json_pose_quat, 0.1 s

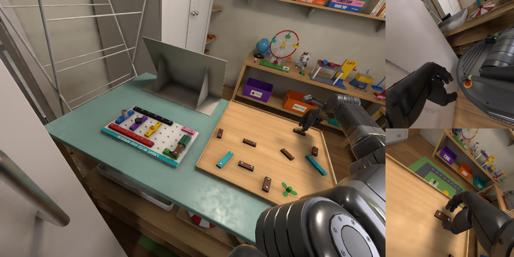R 146 -901 803, 0 0 -100, 33 -94 0, 30, tips 15 25 124, 24 70 126, 7 70 125, -10 40 66, -21 39 60. L 23 255 439, 5 -16 -99, -84 53 -13, 31, tips 15 -23 124, 21 -70 126, 4 -70 125, -12 -71 122, -28 -73 109. Base. Head -45 34. Camera 152 -65 1243, 46 -58 -67, -69 -71 14
{"right": {"position": [0.146, -0.901, 0.803], "rotation": [0.002, -0.986, -0.168, -0.001], "gripper": 0.030, "thumb": [0.015, 0.025, 0.124], "index": [0.024, 0.070, 0.126], "middle": [0.007, 0.070, 0.125], "ring": [-0.010, 0.040, 0.066], "little": [-0.021, 0.039, 0.060]}, "left": {"position": [0.023, 0.255, 0.439], "rotation": [0.019, 0.478, -0.874, 0.084], "gripper": 0.031, "thumb": [0.015, -0.023, 0.124], "index": [0.021, -0.070, 0.126], "middle": [0.004, -0.070, 0.125], "ring": [-0.012, -0.071, 0.122], "little": [-0.028, -0.073, 0.109]}, "base": [0.000, 0.000, 0.000], "head": [-0.785, 0.594]}

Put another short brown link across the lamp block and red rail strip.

{"right": {"position": [0.145, -0.901, 0.786], "rotation": [0.001, -0.986, -0.165, 0.000], "gripper": 0.029, "thumb": [0.015, 0.026, 0.124], "index": [0.024, 0.068, 0.126], "middle": [0.007, 0.069, 0.125], "little": [-0.020, 0.039, 0.059]}}
